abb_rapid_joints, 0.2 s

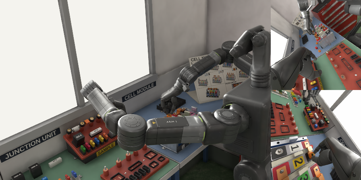R joints 106 25 -101 111 70 -57 55, 442 31 993, -1 -1 -100, 77 64 -1, 1, tips 15 35 124, 16 58 126, 6 44 75, -10 41 66, -22 39 59. L joints 104 59 -91 74 129 -88 -72, 487 332 1055, 0 0 -100, -1 100 0, 24, tips 15 -19 124, 15 -74 126, 6 -43 74, -10 -40 66, -22 -39 59. Torso joints 287. Base. Camera -412 1020 1724, 68 -61 -41, -69 -72 -8
T_ROB_R: MoveAbsJ [106.2,24.8,-101.1,110.8,70.1,-56.7,55.4], vmax, fine, tool0;
T_ROB_R: g_MoveTo 1.3;
T_ROB_R: Set_thumb [15.0,34.9,124.3];
T_ROB_R: Set_index [15.7,58.5,125.7];
T_ROB_R: Set_middle [6.1,43.9,74.5];
T_ROB_R: Set_ring [-9.9,40.5,66.1];
T_ROB_R: Set_little [-21.7,39.1,59.3];
T_ROB_L: MoveAbsJ [103.5,58.7,-91.4,73.6,128.5,-88.5,-72.1], vmax, fine, tool0;
T_ROB_L: g_MoveTo 24.2;
T_ROB_L: Set_thumb [15.1,-19.4,124.4];
T_ROB_L: Set_index [14.8,-73.9,125.6];
T_ROB_L: Set_middle [6.4,-43.1,73.7];
T_ROB_L: Set_ring [-9.8,-40.2,66.1];
T_ROB_L: Set_little [-21.6,-39.2,59.1];
Set_torso [287.2];
Set_base [0.0,0.0,0.0];

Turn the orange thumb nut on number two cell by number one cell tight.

T_ROB_R: MoveAbsJ [103.1,27.4,-98.7,105.5,85.8,-48.8,21.2], vmax, fine, tool0;
T_ROB_R: g_MoveTo 1.0;
T_ROB_R: Set_thumb [15.4,35.5,124.3];
T_ROB_R: Set_index [15.5,59.0,125.6];
T_ROB_R: Set_middle [6.1,43.8,73.8];
T_ROB_R: Set_ring [-9.9,40.7,66.2];
T_ROB_R: Set_little [-21.5,39.1,59.2];
T_ROB_L: MoveAbsJ [103.5,58.7,-91.4,73.5,128.5,-88.5,-72.2], vmax, fine, tool0;
T_ROB_L: g_MoveTo 24.6;
T_ROB_L: Set_thumb [15.3,-18.5,124.6];
T_ROB_L: Set_index [14.8,-73.8,125.6];
T_ROB_L: Set_middle [6.4,-43.3,73.3];
T_ROB_L: Set_ring [-9.8,-40.3,66.1];
T_ROB_L: Set_little [-21.4,-39.2,59.1];
Set_base [-0.1,0.0,0.0];
